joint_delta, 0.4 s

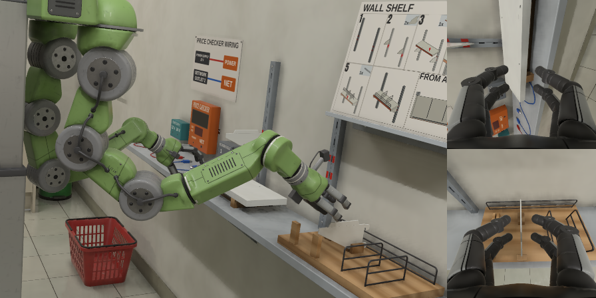R joints 30 -15 56 80 45 -84 92, 609 -404 148, 81 -8 -58, -9 -100 0, 34, tips 18 -25 146, 18 25 146, -18 25 147, -18 -25 147. L joints 10 -15 17 116 35 -71 4, 577 225 87, 86 -8 -50, -50 5 -86, 44, tips 18 30 147, 18 -30 147, -18 -30 147, -18 30 147. Torso joints 642. Base. Camera -355 -1300 523, 55 81 -20, 83 -54 11

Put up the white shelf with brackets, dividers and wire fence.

R495508493492493510498499t500501500i500499500m500499500r500501500 L500500500500500500500501i500500500m500500500r500500500 B500500500
